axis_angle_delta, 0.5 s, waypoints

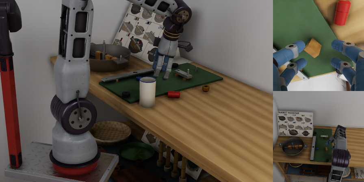R 625 -225 92, 14 25 -96, -95 -25 -20, 45, tips 18 -30 146, 18 30 146, -18 31 147, -18 -31 147. Camera -901 -531 656, 89 23 -38, 26 -97 2

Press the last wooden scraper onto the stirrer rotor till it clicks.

position: 2.1 1.6 -0.1; rotation: -0.56 -0.11 0.82 43.4; gripper: 4.5; thumb: 0.0 -0.1 0.0; index: 0.0 0.0 0.0; middle: 0.0 0.0 0.0; ring: 0.0 0.0 0.0
